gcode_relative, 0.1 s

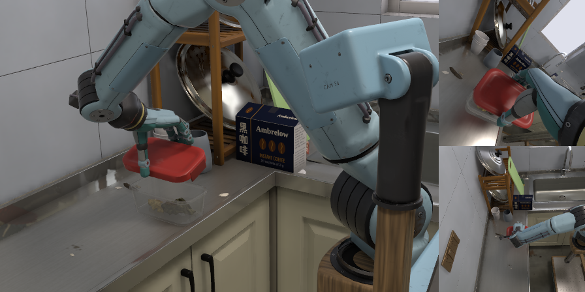R 716 -97 138, -1 -28 -96, 0 -96 28, 94, tips 15 -10 124, 21 98 125, 4 99 125, -12 99 122, -27 92 108. Camera -47 798 582, 54 -77 -34, -83 -56 -3

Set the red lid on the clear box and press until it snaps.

G91 G1 X0.9 Y-0.6 Z-9.7 A0.0 B0.0 C0.0 S78.5
